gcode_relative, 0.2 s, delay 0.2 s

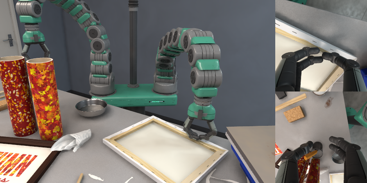R 369 -490 230, 0 0 -100, -58 82 0, 43, tips 0 -30 146, 12 29 147, -12 29 147. L 767 194 26, 0 0 -100, 46 89 0, 0, tips 0 11 129, 12 -11 132, -12 -2 129. Camera 1424 -84 477, -93 7 -36, 8 100 1

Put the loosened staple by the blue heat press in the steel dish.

T2 G91 G1 X0.0 Y-0.2 Z3.3 A0.0 B0.0 C0.0 S0.0
